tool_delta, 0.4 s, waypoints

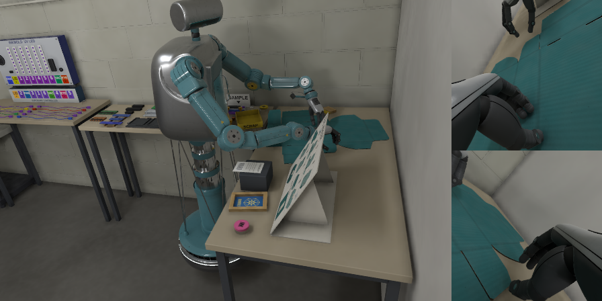R 378 769 1379, 44 88 15, 84 -47 28, 30, tips 15 24 125, 21 69 126, 4 70 125. L 377 794 1652, 0 100 0, -41 0 91, 30, tips 14 -25 124, 21 -70 125, 4 -70 125. Base. Camera 811, -6 47 88, 99 12 0

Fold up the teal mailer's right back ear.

R495496505502499502500t500500500m500500500 L500502507500500500499t499499500i500499500 B500500500
